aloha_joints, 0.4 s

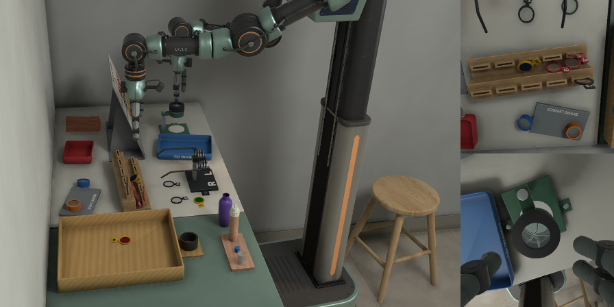R joints 2 3 98 3 -99 112, 428 -253 161, 0 0 -100, -37 -93 0, 62, tips 0 -40 145, 12 39 146, -12 39 146. L joints 50 -13 37 -9 -87 -90, 637 101 234, 0 0 -100, 18 98 0, 126, tips 0 75 145, 12 -74 147, -12 -74 147. Torso joints 945. Base. Camera 887 1695 1065, -28 -82 -50, -95 29 6
[0.868, -0.234, 0.638, -0.153, -1.522, -1.569, 1.00, 0.000, 0.075, 0.145, 0.012, -0.074, 0.147, -0.012, -0.074, 0.147, 0.028, 0.050, 1.706, 0.053, -1.733, 1.956, 0.49, 0.000, -0.040, 0.145, 0.012, 0.039, 0.146, -0.012, 0.039, 0.146, 0.945, 0.000, 0.000, 0.000]

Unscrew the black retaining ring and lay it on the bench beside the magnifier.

[0.870, -0.232, 0.637, -0.153, -1.523, -1.832, 1.00, 0.000, 0.075, 0.145, 0.012, -0.074, 0.147, -0.012, -0.074, 0.147, 0.044, 0.049, 1.661, 0.049, -1.706, 2.614, 0.49, 0.000, -0.040, 0.145, 0.012, 0.039, 0.146, -0.012, 0.039, 0.146, 0.945, 0.000, 0.000, 0.000]
